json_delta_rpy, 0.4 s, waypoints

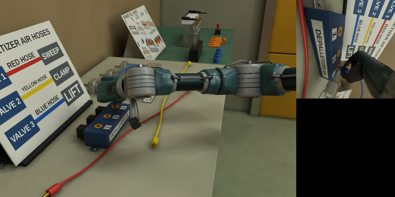R 687 -429 929, 2 -85 -52, 100 4 -3, 5, tips 16 32 124, 16 60 125, 6 46 63, -10 43 55, -22 42 50. Base. Camera 484 447 1332, 10 -91 -41, -99 -10 -1

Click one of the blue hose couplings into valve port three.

{"arm": {"position": {"x": 0.0, "y": 0.7, "z": -2.1}, "grip": 0.00, "thumb": {"thumb_x": -0.3, "thumb_y": 11.8, "thumb_z": -3.8}, "index": {"index_x": 1.9, "index_y": -12.3, "index_z": -4.0}, "middle": {"middle_x": -0.1, "middle_y": -0.7, "middle_z": 0.8}, "ring": {"ring_x": -0.2, "ring_y": 0.4, "ring_z": 0.6}, "little": {"little_x": 0.7, "little_y": -0.9, "little_z": 0.9}}, "base": {"forward": -0.1, "left": -0.5, "turn_left": 0.0}}
